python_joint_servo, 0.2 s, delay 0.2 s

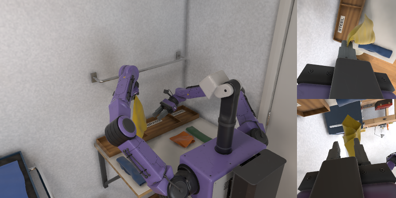R joints 127 27 34 76 47 -72 98, 594 -66 225, -2 91 -42, -100 -2 0, 36. L joints 147 28 59 77 -25 -85 -23, 581 115 408, 46 -25 -85, -89 -9 -45, 2. Torso joints 679. Base. Camera -462 694 1001, 74 -49 -45, -57 -82 -3
right.servo_j([2.221, 0.469, 0.590, 1.328, 0.813, -1.265, 1.717])
right.gripper.move(0.036)
left.servo_j([2.573, 0.487, 1.023, 1.350, -0.434, -1.490, -0.399])
left.gripper.move(0.002)
torso.move(0.679)
base.move(0.000, 0.000, 0.000)

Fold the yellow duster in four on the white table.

right.servo_j([2.231, 0.483, 0.598, 1.364, 0.816, -1.265, 1.705])
left.servo_j([2.476, 0.509, 1.106, 1.284, -0.398, -1.527, -0.609])
left.gripper.move(0.000)
